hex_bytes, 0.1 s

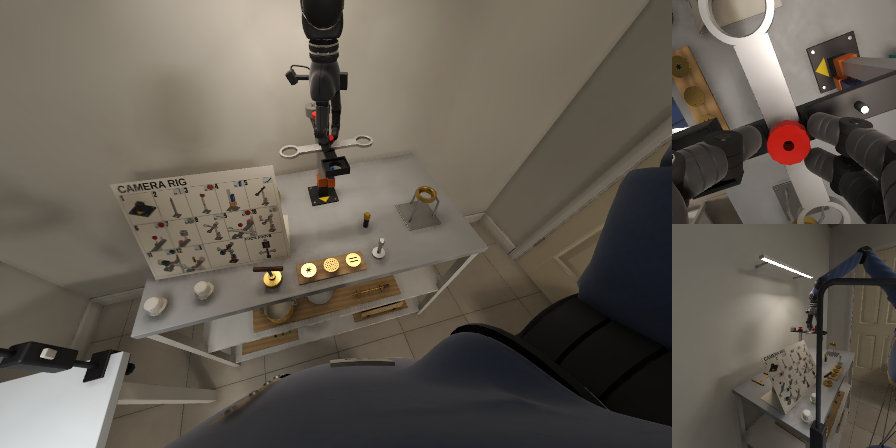R -24 327 553, 0 100 0, 17 0 99, 34, tips 0 -29 176, 15 27 178, -15 28 178. Base. Camera 660, 0 78 62, 100 0 0

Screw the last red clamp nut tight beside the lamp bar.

8037FA7F9804801814D64800800800800800800800800800800800800
